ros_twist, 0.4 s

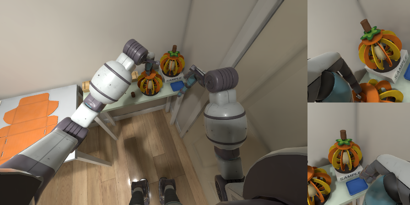R 537 -196 211, 12 46 -88, 88 -46 -12, 119, tips 21 -14 152, 30 130 154, 6 130 155. L 688 -14 178, 1 0 -100, -95 31 -1, 9, tips 21 -38 153, 23 -79 155, 9 -56 78. Base. Camera 115 -4 758, 51 -3 -86, -6 -100 0

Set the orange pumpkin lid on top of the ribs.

right_twist: {linear: {x: 0.000, y: 0.000, z: 0.000}, angular: {x: 0.00, y: 0.00, z: 0.00}}
right_gripper: {position: 0.119}
right_thumb: {thumb_x: 0.000, thumb_y: 0.000, thumb_z: 0.000}
right_index: {index_x: 0.000, index_y: 0.000, index_z: 0.000}
right_middle: {middle_x: 0.000, middle_y: 0.000, middle_z: 0.000}
left_twist: {linear: {x: 0.000, y: 0.000, z: -0.024}, angular: {x: 0.00, y: 0.00, z: 0.00}}
left_gripper: {position: 0.000}
left_thumb: {thumb_x: 0.000, thumb_y: 0.000, thumb_z: 0.000}
left_index: {index_x: 0.000, index_y: 0.000, index_z: 0.000}
left_middle: {middle_x: 0.000, middle_y: 0.000, middle_z: 0.000}
cmd_vel: {linear: {x: 0.000, y: 0.000}, angular: {z: 0.000}}
